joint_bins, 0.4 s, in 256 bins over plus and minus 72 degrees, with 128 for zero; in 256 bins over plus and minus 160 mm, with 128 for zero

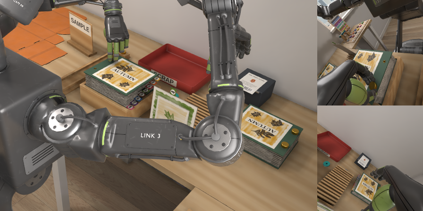R joints 117 69 -75 102 88 -96 33, 448 -356 1105, 0 1 -100, 100 -1 0, 96, tips 15 -12 123, 21 106 124, 4 106 125, -13 107 122, -28 104 102. L joints 94 22 -86 60 127 -95 -86, 506 76 914, 0 0 -100, 63 78 0, 16, tips 15 -31 124, 24 -62 125, 6 -62 125, -10 -40 65, -21 -39 59. Torso joints 298. Base. Camera -381 -715 1632, 66 43 -62, 59 -80 7

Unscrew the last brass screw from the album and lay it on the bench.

128 128 128 128 128 128 128 255 128 128 128 128 128 128 128 128 128 128 128 128 128 128 128 133 150 121 164 119 171 188 0 129 126 128 128 130 128 128 130 128 128 128 126 129 128 125 127 128 128 128
